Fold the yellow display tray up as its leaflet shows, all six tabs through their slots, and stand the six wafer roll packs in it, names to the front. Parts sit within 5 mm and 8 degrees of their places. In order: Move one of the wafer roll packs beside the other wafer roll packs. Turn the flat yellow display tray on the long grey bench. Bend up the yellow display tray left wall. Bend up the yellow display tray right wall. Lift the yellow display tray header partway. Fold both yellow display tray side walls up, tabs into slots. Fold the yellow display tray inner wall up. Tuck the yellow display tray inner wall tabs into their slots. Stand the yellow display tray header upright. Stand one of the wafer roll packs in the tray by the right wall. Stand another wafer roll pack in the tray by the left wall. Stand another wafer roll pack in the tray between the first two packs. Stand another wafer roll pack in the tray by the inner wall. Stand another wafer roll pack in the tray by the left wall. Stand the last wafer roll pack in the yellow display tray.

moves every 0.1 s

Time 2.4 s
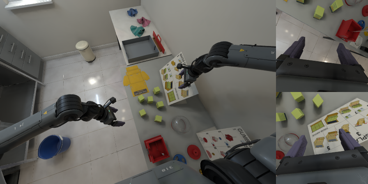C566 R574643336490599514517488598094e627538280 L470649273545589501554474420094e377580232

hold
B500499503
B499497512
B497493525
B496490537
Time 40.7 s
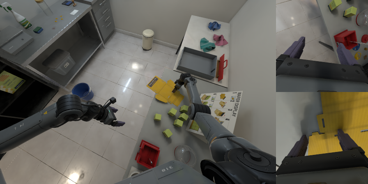C566 R598721359498600498436497423087e585632278 L470650273545589501554474420094e377580232

R497519491504499495500
R497519490507499493500
R497518490509499492500
R497518490508499492500
R497519490507499493504
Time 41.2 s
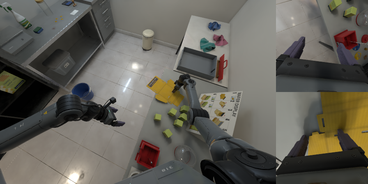C566 R598720358503600504436505423086e585637271 L470649274545589501554474420094e377580232

R497520490506499494500
R497520490505499494500
R497520490505499494500
R497520490505499495500
R498519490506499493500
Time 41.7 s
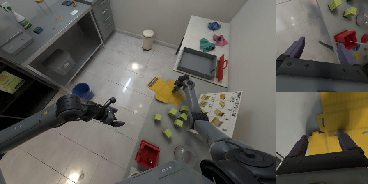C566 R598719358508599510437513424086e585639267 L470649274545589501554474420094e377580232

R498518490508499491500
R498517490509499491500
R498517490509499491490
R498518490507499493500
R498519490505498495493
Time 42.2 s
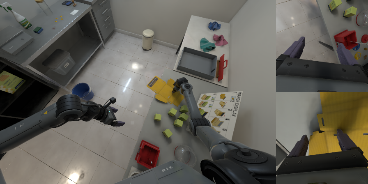C566 R598718358518596521438527426083e588643258 L470649273545589501554474420094e377580232

R498520491503498495500
R498519491503498495500
R499518490505498494500
R498517490506498492500
R498518490505498493490
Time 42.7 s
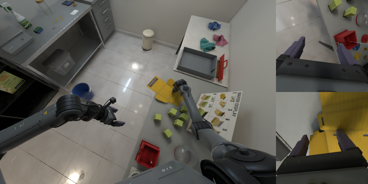C566 R597717357523593528440536429080e591643254 L470649273545589501554474420094e377580232

R499519491503498495500
R499519491502498496500
R499519491502498496500
R499516491504498494500
R498514491504498494496
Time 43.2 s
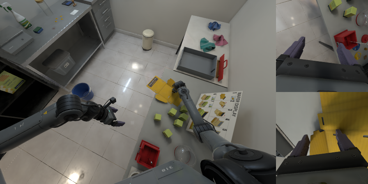C566 R597716357528590534442544432076e594643251 L470649273545589501554474420094e377580232

R498511493503498496500
R499507495501498498517
R501503499497498500500
R502501502494499503500
R502502503493500505500
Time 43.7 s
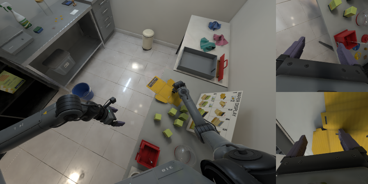C566 R597714357529589535443545431091e594643252 L470649273545589501554474420094e377580232

R504501505492500507500
R506502507488500510500
R505505506486500512500
R502503504490500508500
R500501500496500503500
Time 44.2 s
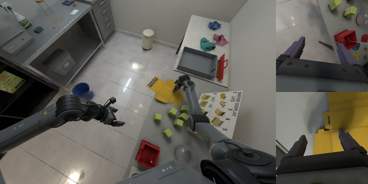C566 R599716360513598515437519425092e586640265 L470649273545589501554474420094e377580232

hold
hold
R500505499493500506492
R498510496487500511500
R496508497490500509500
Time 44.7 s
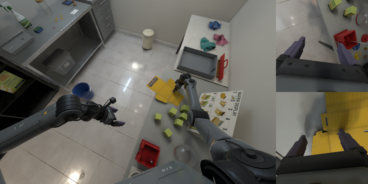C566 R599718359506600507436509423092e585636272 L470649273545589501554474420094e377580232

R495508495
R496510493
R498511495501500499500
R499512496
R498516494501500498496
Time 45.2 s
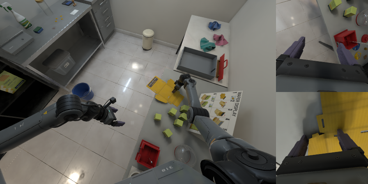C566 R598721357501600501436501423085e584635274 L470649273545589501554474420094e377580232

R498516493503500496500
R499515493506500494500
R499514493509500491500
R498513493511500490494
R498513493509500491500
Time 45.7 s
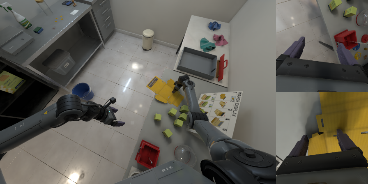C566 R597720357508599509437512423082e585640266 L470650273545589501554474420094e377580232

R499514493507500493500
R499514493507500493500
R499513493508500492494
R499514493507499493500
R499515493506499494500
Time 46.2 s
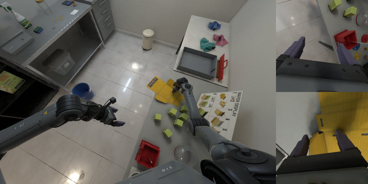C566 R597718356516597518438524426077e587643258 L470649273545589501554474420094e377580232

R499514493506499494500
R499514493506499493494
R499514493505499494500
R500515494505499495500
R500515494505499495500
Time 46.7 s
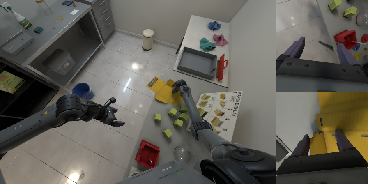C566 R596717355522594526439533428072e590644253 L470649273545589501554474420094e377580232

R500514493505499494495
R499513493506499493500
R500513494507499492496
R500513494507499492500
R500512494507499493496
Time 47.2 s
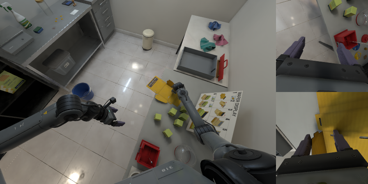C566 R595716354528590533442544431064e595644249 L470649273545589501554474420094e377580232

R500511494507499493500
R500510495507499493500
R500510494506499494500
R500511494505499494500
hold
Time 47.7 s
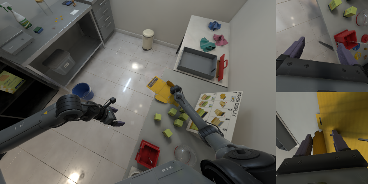C566 R595715353536583542447556436058e600642247 L470649273545589501554474420094e377580232

R500512495
R500512495501499498500
hold
hold
hold
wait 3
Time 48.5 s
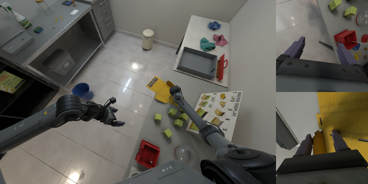C566 R594715353538581544448558438058e601642248 L470649273545589501554474420094e377580232

R500511495 L499502498
Re501505499 L499505498e500505500
Re503509498 L499509499e500510500
Re505513497 L500513499e500513500
Re505514497 L500516498e500516500
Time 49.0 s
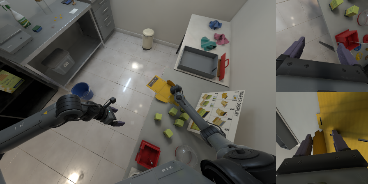C566 R594710353538581545448558438058e602640247 L470649273545589501554474420094e377579232

Re506515497 L499517498e500517500
Re506515497 L499517499e500517500
R500512495e505514498 L499516498e500515500
Re503510499 L499512498e500511500
L499507498e500507500
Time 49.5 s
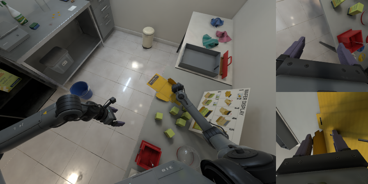C566 R594703353538581545448559438058e604640245 L470649273545589501554474420094e377579232

hold
hold
L499501499
hold
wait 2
R499512496 B500500499
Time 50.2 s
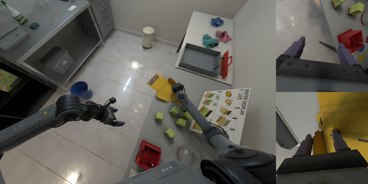C566 R594702353538581545448559438058e604640245 L470649273545589501554474420094e377580232

R498512497499499499500 B500500498
R497512497 B500501496
R496512498500498499500 B500501495
R495512498500498499500 B501501494
R494512499499498499500 B501501493
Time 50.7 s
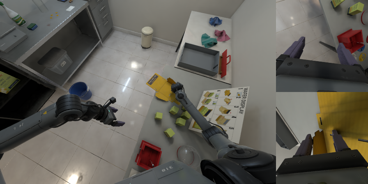C566 R592702354537581546449559437058e604641246 L470649273545589501554474420094e377580232

R492512500499498499500 B501502491
R491512501500497499500 B500502490
R489512502500497499500 B500502489
R488512502499497499500 B501502488
R487512502499497499500 B501502487
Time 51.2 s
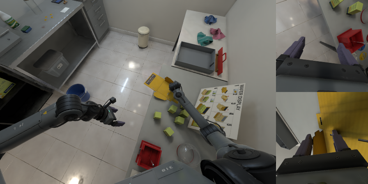C566 R587702358535581547452558435058e601641249 L470649273545589501554474420094e377580232

R486512503500497499500 B501502486
R485512503500496499500 B501503485
R484512504499496499500 B501503483
R482512504499496499500 B501503482
R482512504500496499500 B501503482
